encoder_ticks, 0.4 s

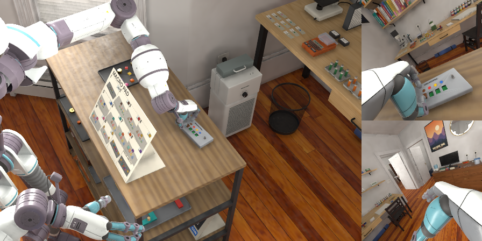R joints 48 71 -13 123 -114 61 -91, 653 -322 512, 41 70 -58, 88 -48 4, 119, tips 21 -14 152, 30 130 154, 6 130 155. L joints 94 64 -114 107 38 -80 122, 627 467 40, 4 6 -100, -49 -87 -7, 10, tips 24 -36 133, 26 -79 135, 9 -54 93. Torso joints 553. Base. Camera 990 -926 1702, -18 63 -75, 95 30 2
2599,2851,1900,3447,753,2743,1009,119,21,-14,152,30,130,154,6,130,155,3119,2772,746,3270,2477,1135,3433,10,24,-36,133,26,-79,135,9,-54,93,553,0,0,2048

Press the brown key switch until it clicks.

2598,2852,1900,3447,753,2742,1009,119,21,-14,152,30,130,154,6,130,155,3115,2773,750,3250,2479,1150,3419,9,24,-37,133,26,-79,135,9,-54,92,553,0,0,2048
